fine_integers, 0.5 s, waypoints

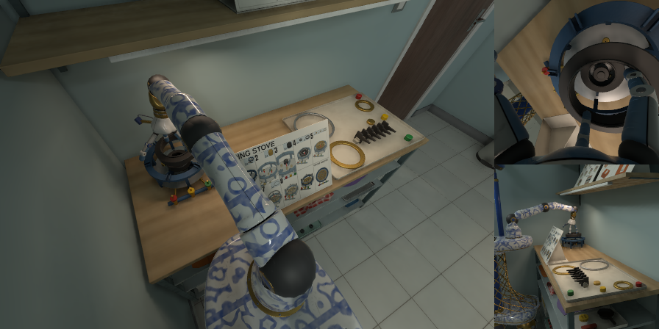R 659 148 969, -17 24 -95, 49 -82 -30, 142, tips 0 -109 127, 57 57 146, -55 57 146. Base. Camera 9 118 1599, 55 -28 -79, -46 -89 0
65946,14844,96875,-27474,-7697,1431,14210,0,-10885,12721,5681,5685,14615,-5465,5722,14621,0,0,0

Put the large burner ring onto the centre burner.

65961,14689,97369,-27672,-7750,1335,14210,0,-10898,12708,12381,5988,8714,-12465,5924,8720,1,2283,0
